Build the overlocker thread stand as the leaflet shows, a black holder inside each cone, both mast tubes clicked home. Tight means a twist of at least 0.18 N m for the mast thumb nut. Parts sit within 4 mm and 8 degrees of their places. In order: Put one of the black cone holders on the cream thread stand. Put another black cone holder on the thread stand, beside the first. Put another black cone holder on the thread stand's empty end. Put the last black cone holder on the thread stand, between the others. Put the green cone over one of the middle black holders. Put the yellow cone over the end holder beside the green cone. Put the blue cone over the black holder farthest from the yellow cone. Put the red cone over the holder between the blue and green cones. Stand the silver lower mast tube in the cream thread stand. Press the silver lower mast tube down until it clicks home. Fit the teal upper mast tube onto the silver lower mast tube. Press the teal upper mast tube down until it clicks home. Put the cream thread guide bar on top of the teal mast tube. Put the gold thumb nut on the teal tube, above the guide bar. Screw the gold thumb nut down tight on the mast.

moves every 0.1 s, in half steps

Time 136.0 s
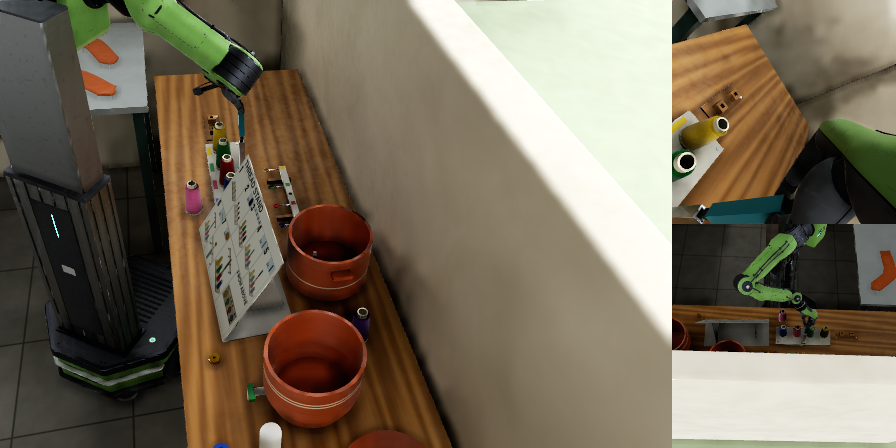C543 R454761647543590507478503597007t515528624i516555625m506545563r490542556e463681560

R500506498
R500504500
R500504500500500502500
R500504500
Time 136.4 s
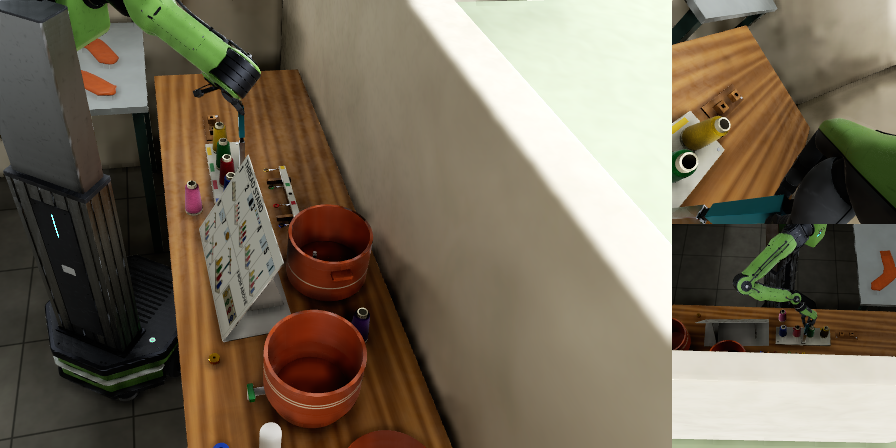C543 R454762647542591508477502597007t515528624i516555625m506545563r490542556e462682559

R500504500
R500504498
R500506498502498500500
R500508498
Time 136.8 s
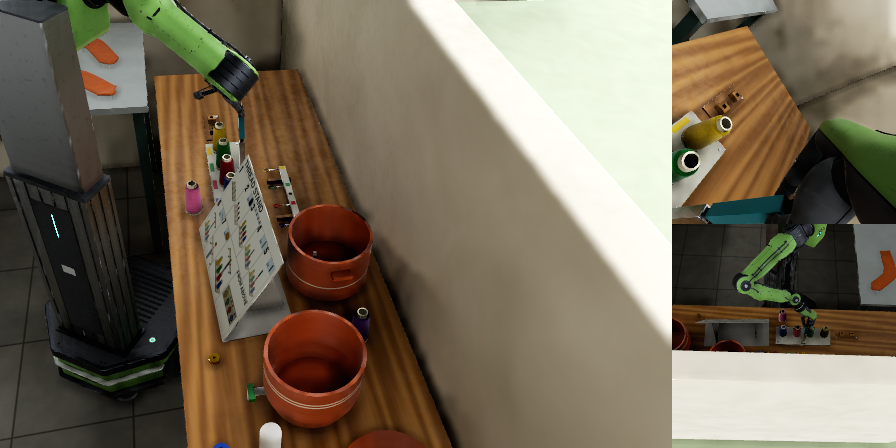C543 R454763647542590509477501597007t515528624i516555625m506545563r490542556e461683558

R500508498502500500500
R500510498502500500500
hold
hold
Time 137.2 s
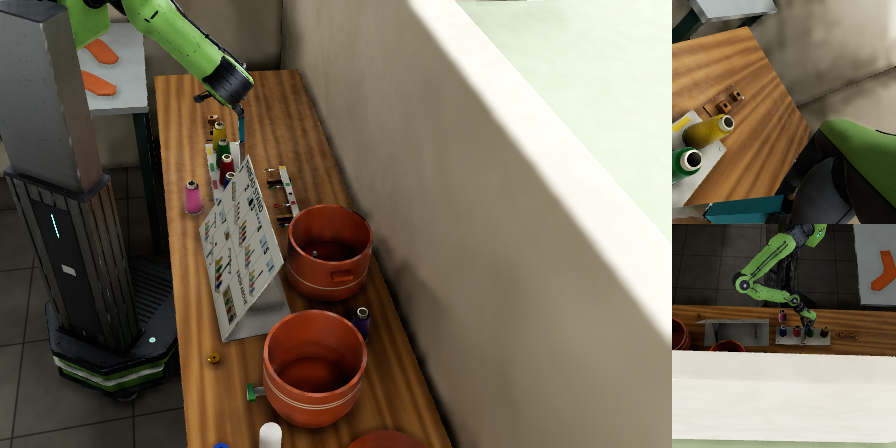C543 R454765646542590510476500597007t515528624i516555625m506545563r490542556e458686556

hold
R500504502502500500500
R500506502t500510498i501491497r500501500
R500506500502500500500t500503499i500497499r500501500
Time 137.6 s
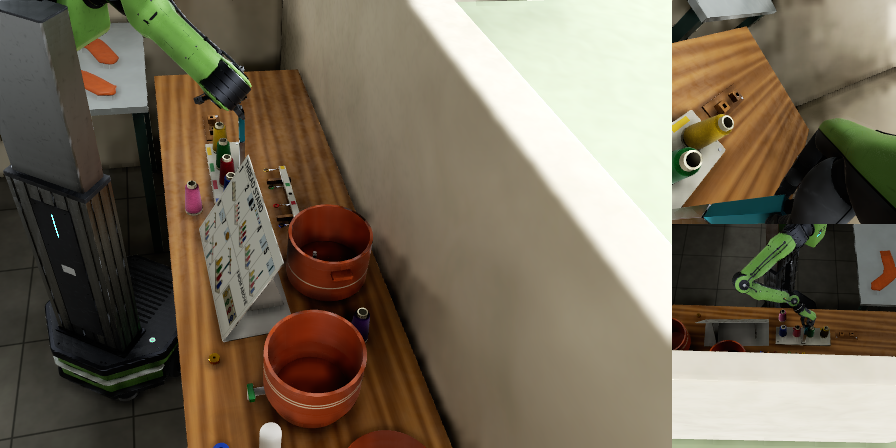C543 R454766647542590511476499597007t515528624i516555625m506545563r490543556e457688555

Rt500499500i500501500r500499500
Rt501498500i500502500r500499500
R498494502498502500500t501497500i500503500
R498478502496510501500t500496500i499504500
